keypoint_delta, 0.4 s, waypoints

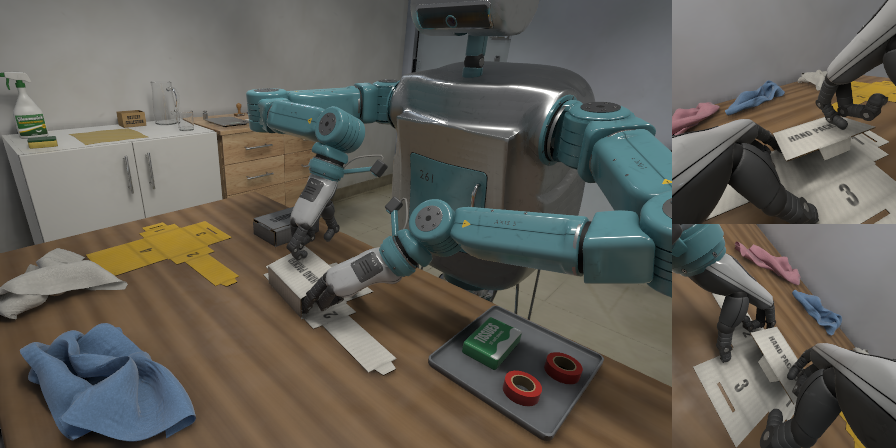R -26 350 669, 10 98 19, -65 21 -73, 31, tips 16 16 107, 16 79 108, 6 44 74. L 3 394 572, -31 84 44, 83 0 56, 56, tips 18 2 125, 17 -94 126, 6 -44 73. Base. Camera 408, 1 40 91, 100 -3 0

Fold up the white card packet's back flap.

R491447493504499504498501498t500500500i500500500m500500500 L500507502498501495506501499t497498500i498501500m500500500 B500500500
